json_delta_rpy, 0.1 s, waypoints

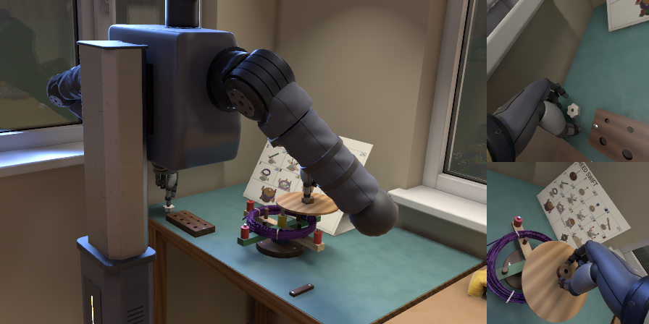R 439 -32 167, 0 0 -100, 80 60 0, 15, tips 15 25 124, 16 66 125, 6 45 63, -10 43 56, -22 42 51. L 296 427 51, 0 0 -100, -70 -72 0, 43, tips 15 -7 124, 15 -86 125, 6 -43 74, -10 -40 66, -21 -39 60. Base. Camera -588 -953 658, 63 73 -28, 76 -64 4

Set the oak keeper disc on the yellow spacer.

{"right": {"position": {"x": -12.7, "y": 27.1, "z": -0.1}, "rotation": {"roll": 0.0, "pitch": -0.1, "yaw": 0.0}, "grip": 0.01, "thumb": {"thumb_x": 1.7, "thumb_y": 19.0, "thumb_z": -5.7}, "index": {"index_x": 2.6, "index_y": -19.5, "index_z": -6.2}, "middle": {"middle_x": 0.0, "middle_y": -0.2, "middle_z": 0.5}, "ring": {"ring_x": -0.1, "ring_y": 0.3, "ring_z": -0.2}, "little": {"little_x": 0.4, "little_y": 0.0, "little_z": 0.0}}, "left": {"position": {"x": 0.1, "y": 6.5, "z": -4.1}, "rotation": {"roll": 0.2, "pitch": -0.1, "yaw": -0.3}, "grip": 0.39, "thumb": {"thumb_x": 0.0, "thumb_y": -6.0, "thumb_z": 0.0}, "index": {"index_x": 0.0, "index_y": 6.0, "index_z": 0.0}, "middle": {"middle_x": 0.0, "middle_y": 0.0, "middle_z": -0.1}, "ring": {"ring_x": 0.0, "ring_y": 0.0, "ring_z": -0.4}, "little": {"little_x": -0.6, "little_y": 0.0, "little_z": -1.4}}}
